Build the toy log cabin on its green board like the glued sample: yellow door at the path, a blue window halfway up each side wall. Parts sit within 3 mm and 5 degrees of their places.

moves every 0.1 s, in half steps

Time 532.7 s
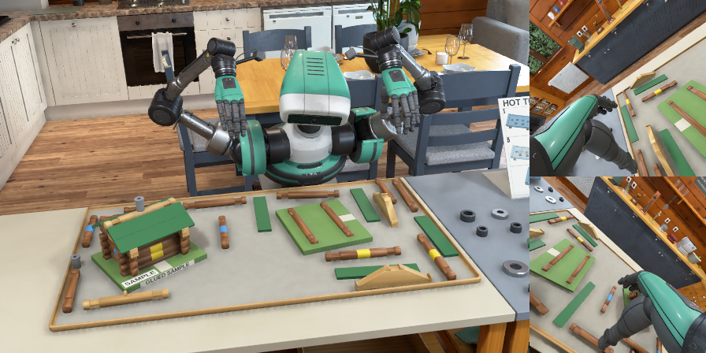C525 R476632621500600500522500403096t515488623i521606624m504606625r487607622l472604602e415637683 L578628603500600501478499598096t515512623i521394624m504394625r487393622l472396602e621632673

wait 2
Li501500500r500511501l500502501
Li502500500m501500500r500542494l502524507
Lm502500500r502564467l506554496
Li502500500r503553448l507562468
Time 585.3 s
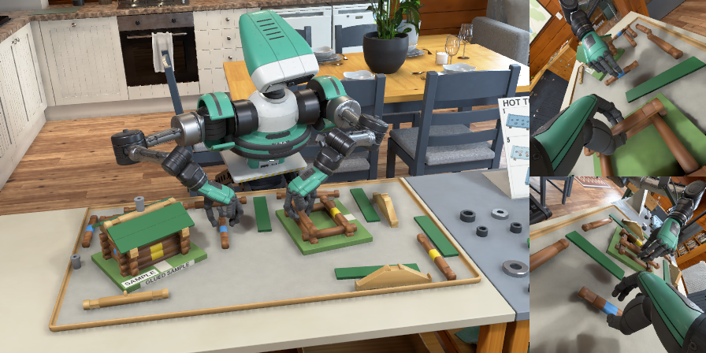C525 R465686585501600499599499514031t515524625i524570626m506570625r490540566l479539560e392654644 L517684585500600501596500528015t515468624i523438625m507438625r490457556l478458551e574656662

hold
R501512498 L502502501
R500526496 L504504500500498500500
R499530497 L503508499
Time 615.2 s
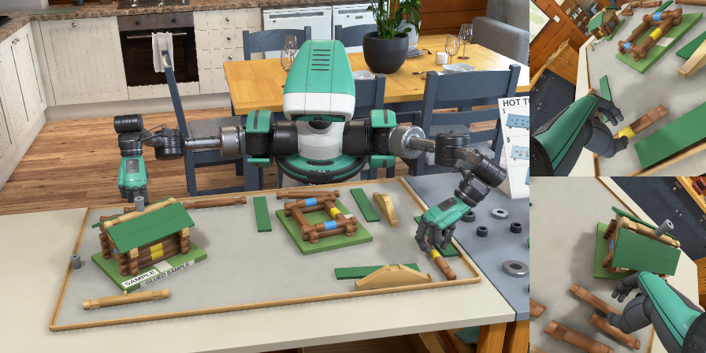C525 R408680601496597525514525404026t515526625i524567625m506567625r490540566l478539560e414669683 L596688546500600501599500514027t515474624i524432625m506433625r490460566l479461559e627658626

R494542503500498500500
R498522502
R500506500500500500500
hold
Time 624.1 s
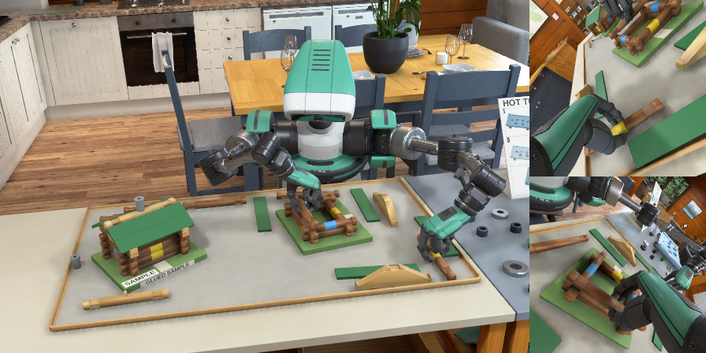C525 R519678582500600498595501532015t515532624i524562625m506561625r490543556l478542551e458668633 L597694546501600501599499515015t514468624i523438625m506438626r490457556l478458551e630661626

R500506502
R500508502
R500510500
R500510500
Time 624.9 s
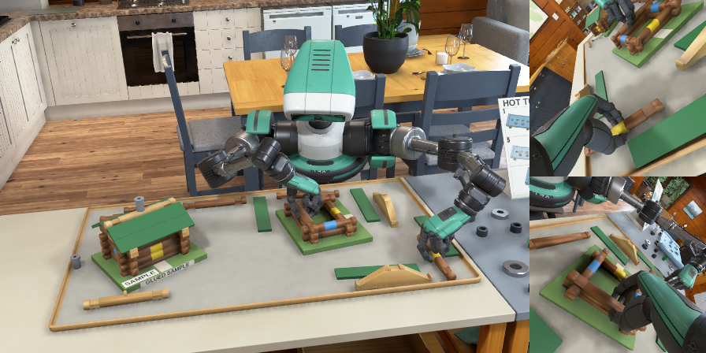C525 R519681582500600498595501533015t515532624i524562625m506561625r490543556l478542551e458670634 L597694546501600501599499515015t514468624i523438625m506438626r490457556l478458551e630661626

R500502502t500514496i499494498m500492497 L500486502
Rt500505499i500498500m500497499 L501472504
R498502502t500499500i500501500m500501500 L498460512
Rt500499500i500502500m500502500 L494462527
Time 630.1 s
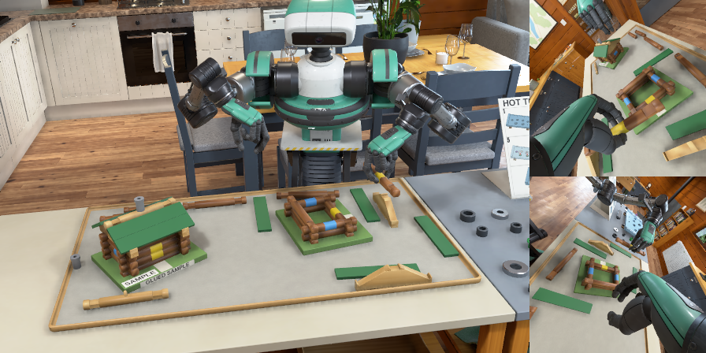C525 R482637592496600499599503484026t515527624i523568625m506568626r490540566l479539560e444631659 L565656579502600500597498523015t515468624i524438625m506438626r490457556l478458551e629644643

R400528518502538502500 L422554545500494500500
R400530518501538504500 L422556543500494502500
R400532520501538504500 L424558544500494502500
R402534521502540502500e447512563 L430554541500494500500
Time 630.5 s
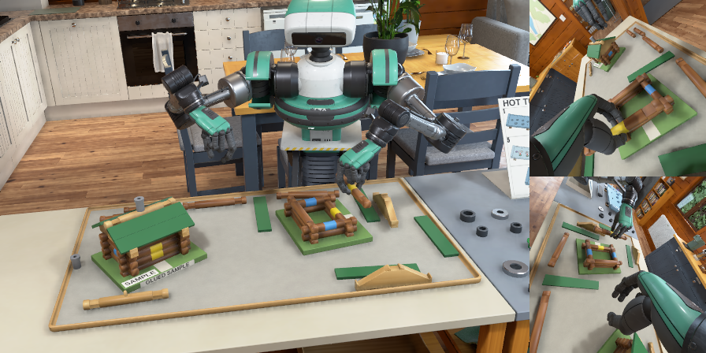C525 R461643596495600501590505457027t515526624i523568625m506568625r490540566l479539560e431636671 L549668588502600500596498527015t515468624i524438625m506438626r490457556l478458551e627653645

R402536519502540502500e452508566 L441550536500494500500t503482494i498510496
R400538520502538502500 L455544525
R400538520500538502500 L474538516
R402540517500538502500 L489526508
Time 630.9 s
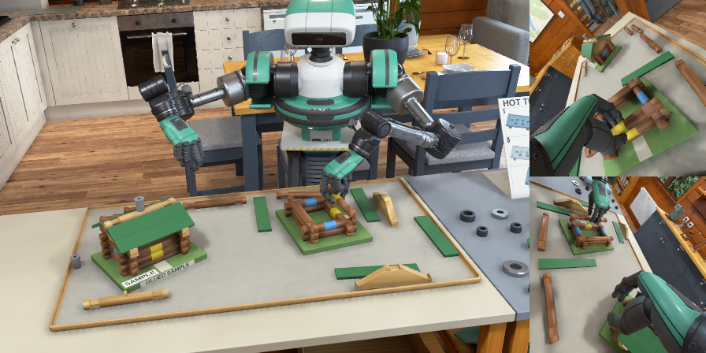C525 R440651600495600504574506433027t515526624i523568625m506568625r490540566l479539560e422638685 L541677593502600500596498530015t515468625i523438625m506439625r490457556l478458551e625658646

R402540517502538502500
R402542519502538502500
R402546519502538502500
R404554519502538502500 L500498500
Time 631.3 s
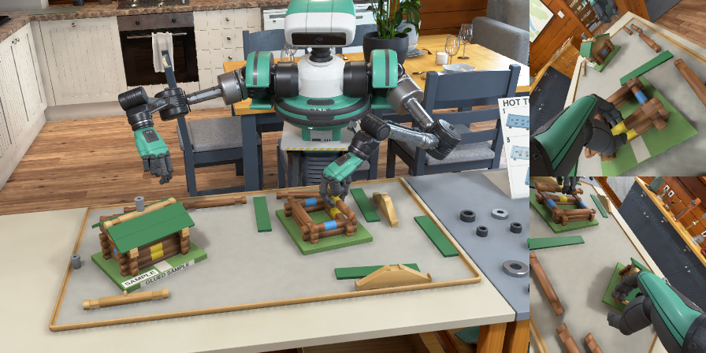C525 R423659603495600507556508418027t515526624i523568625m506568625r490540566l479539560e418638695 L541678593502600500596498529015t515468625i523438625m506439625r490457556l478458551e625659646

R408560519502536502500
R412566518502534502500
R413568516500534502500
R419564515500532502500
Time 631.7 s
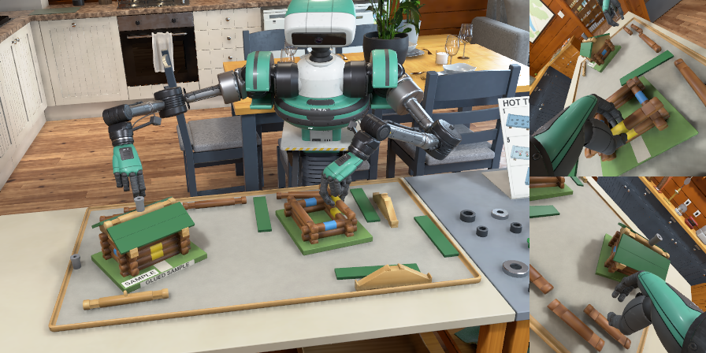C525 R402675607497600509531510405027t515526624i523568625m506568625r490540566l479539560e416639702 L541678593502600500596498529015t515468625i523438625m506439625r490457556l478458551e625659646

R429558515502528502500
R447550510502520502500 Lt501482494i499509497m500508497
R468540505500512502500
R486528502
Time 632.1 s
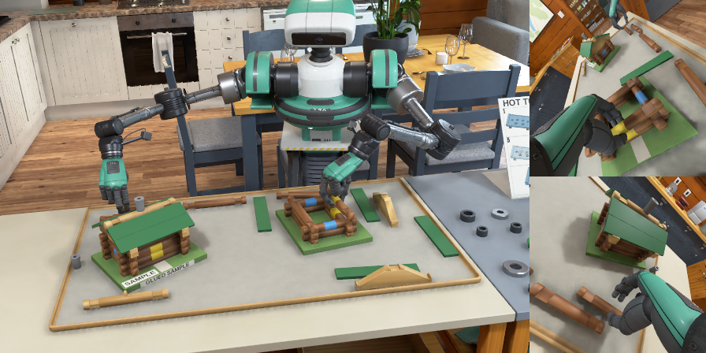C525 R392685608498599511518511402027t515526624i523568625m506568625r490540566l479539560e416641704 L541678593502600500596498529015t515468624i523438625m506439626r490457556l478458551e625659646

hold
hold
hold
hold
R504506499 L500506500
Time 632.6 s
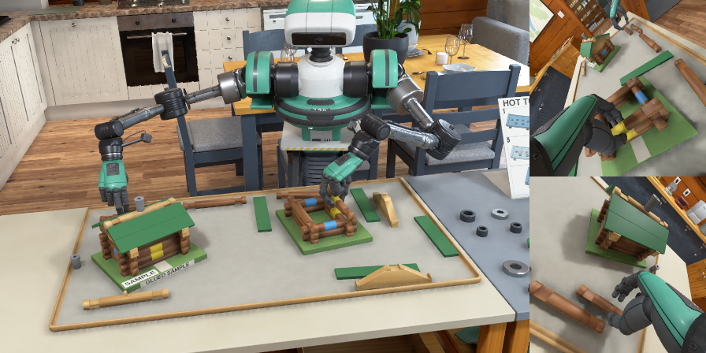C525 R392685609498599510518511402027t515526624i523568625m506568625r490540566l479539560e416641704 L541678593502600500596498529015t515468624i523438625m506439626r490457556l478458551e625659646

R506514499500502502500 L500512502498502500500
R506520499 L500514502
R502520500 L502512502
R500522502 L502512500
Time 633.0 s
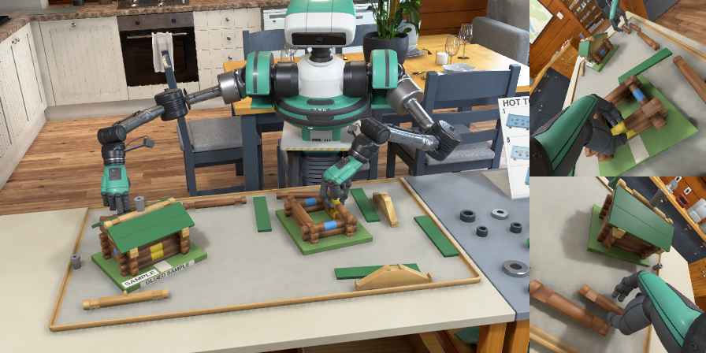C525 R392690608497599511517511402027t515526624i523568625m506568625r490540566l479539560e416642705 L541681593502600499596499529015t515468624i523438625m506439626r490457556l478458551e625660647

R500520502t500502500i500498500m500498500 L500510500
R500516502t500504500i500496500m500495500 L498510500
R500510502 L500508500
R500506502t500503500i500496500m500495500 L500504500
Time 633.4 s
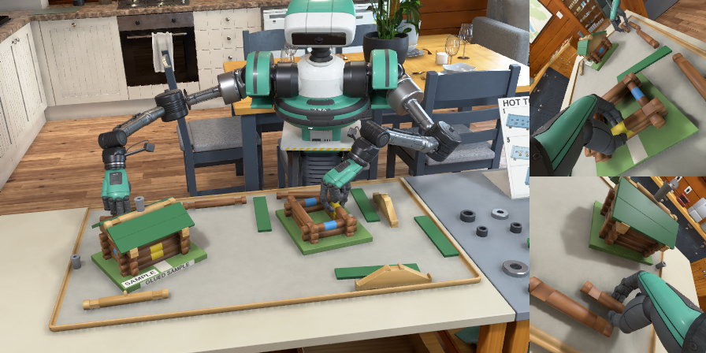C525 R393693609497599510517511402020t515529624i523565625m506564625r490540566l479539560e416642705 L541683593502600499596499529015t515468624i523438625m506439626r490457556l478458551e625661647

Rt500503500i500496500m500495500
Rt500500501m500495500
Rt500498500i500495500m500501500 L500500500
Ri500495500
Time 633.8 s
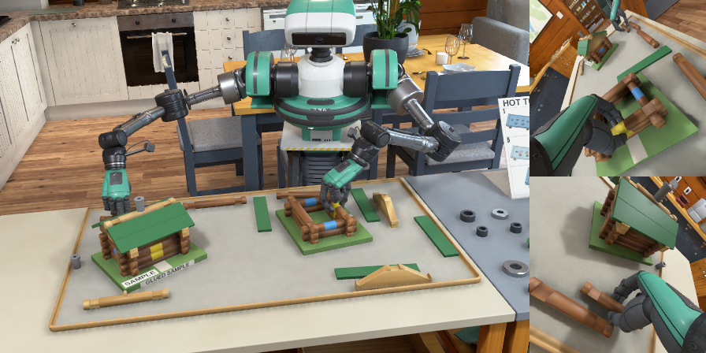C525 R393693609497599510517510402019t515528625i523562626m506562626r490540566l479539560e416642705 L541683593501600499596499529015t515468624i523438625m506439626r490457556l478458551e625661648

Ri500495500
Rt500505499i500498499m500497499
Rt501512498i499495498m500493498r500500498l500500498
R500492502t501519495i499492497m500490497r500500497 Lt500491498i500504499m500505499
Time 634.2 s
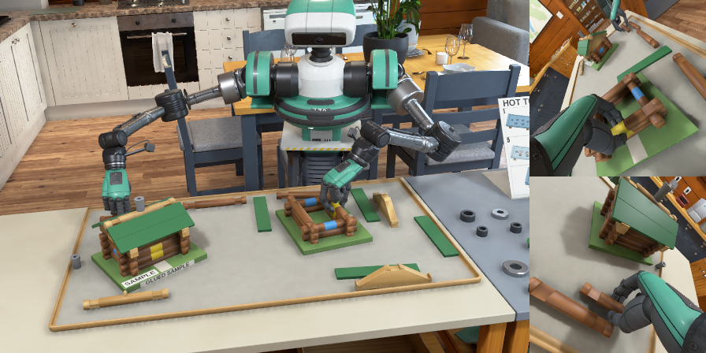C525 R393693609497599510517511402016t515530624i524561626m506561625r490540566l479539559e416642705 L541683593501600499596499529015t515468624i523438625m506439626r490457556l478458551e625661648

R502472500t502519494i498490496m500491496l501500497 L500502500t500499500i500501500m500501500
R512448496r500500497l501501497 L500500500t500501500i500499500m500499500
R527432492m499491496r500500497 L500498500t500501500i500498500m500498500
R548424486498500500500i499490497l501500498 L500488500t500501500i500497500m500497500
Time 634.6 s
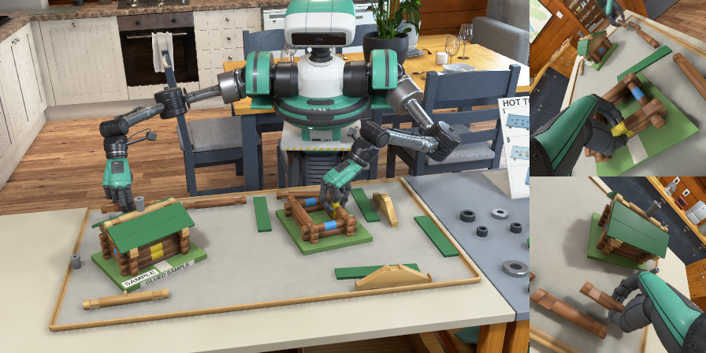C525 R396682608497599510517511402015t515531624i523560625m506561625r490540562l479540556e416640705 L541682593502600500596498529019t515471625i523437625m506437626r490457556l478458551e625661647

R568426481r500500497l500500498 L502472502t500502500i500497500m500497500
R580426479500498500500 L510458502t500506499i500494500m500494499r500502503l500502503
R586426478r500501497l500500498 L525448504500496500500t500505499i500496500r500503504l500501503
R588428478500498500500 L548452507500490500500r500502506l501502506
